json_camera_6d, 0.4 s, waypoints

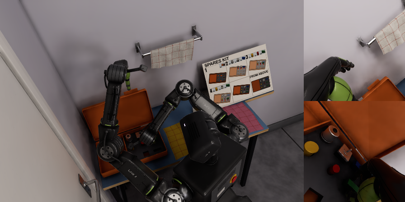R 7 215 1380, 38 54 75, -32 -69 66, 14, tips 16 26 125, 15 68 125, 7 43 73, -10 40 65, -21 39 60. L -114 -111 1117, 10 43 90, 17 88 -44, 96, tips 15 12 123, 21 -106 124, 4 -106 125, -13 -107 122, -28 -104 102. Base. Camera 1152, -15 -70 -69
{"right": {"position": [0.007, 0.215, 1.380], "rotation": [-0.870, 0.485, 0.088, -0.316, -0.686, 0.655], "gripper": 0.014, "thumb": [0.016, 0.026, 0.125], "index": [0.015, 0.068, 0.125], "middle": [0.007, 0.043, 0.073], "ring": [-0.010, 0.040, 0.065], "little": [-0.021, 0.039, 0.060]}, "left": {"position": [-0.114, -0.111, 1.117], "rotation": [0.980, -0.201, -0.012, 0.175, 0.881, -0.441], "gripper": 0.096, "thumb": [0.015, 0.012, 0.123], "index": [0.021, -0.106, 0.124], "middle": [0.004, -0.106, 0.125], "ring": [-0.013, -0.107, 0.122], "little": [-0.028, -0.104, 0.102]}, "base": [0.000, 0.000, 0.000]}

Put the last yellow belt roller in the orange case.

{"right": {"position": [0.005, 0.204, 1.369], "rotation": [-0.870, 0.485, 0.088, -0.316, -0.686, 0.655], "gripper": 0.020, "thumb": [0.015, 0.022, 0.125], "index": [0.015, 0.071, 0.125], "middle": [0.007, 0.043, 0.075], "ring": [-0.010, 0.040, 0.066], "little": [-0.021, 0.039, 0.060]}, "left": {"position": [-0.114, -0.111, 1.117], "rotation": [0.980, -0.200, -0.011, 0.174, 0.880, -0.441], "gripper": 0.096, "thumb": [0.015, 0.012, 0.123], "index": [0.021, -0.106, 0.124], "middle": [0.004, -0.106, 0.125], "ring": [-0.013, -0.107, 0.122], "little": [-0.028, -0.104, 0.102]}, "base": [0.000, 0.000, 0.000]}
